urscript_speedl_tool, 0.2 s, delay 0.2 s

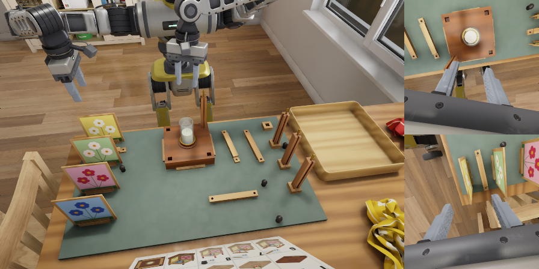R -375 449 574, 0 100 0, 14 0 -99, 65. L -49 448 614, -5 98 -17, -97 -1 24, 42. Base. Camera 732, 0 75 66, 100 0 0

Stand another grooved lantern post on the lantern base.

speedl(in_tool([0.000, 0.000, 0.000, 0.00, 0.00, 0.00]), a=5) # right
rq_move(104) # right
speedl(in_tool([-0.016, -0.261, 0.023, 0.02, 0.02, -0.30]), a=5) # left
rq_move(157) # left
set_base([0.000, 0.000, 0.00])
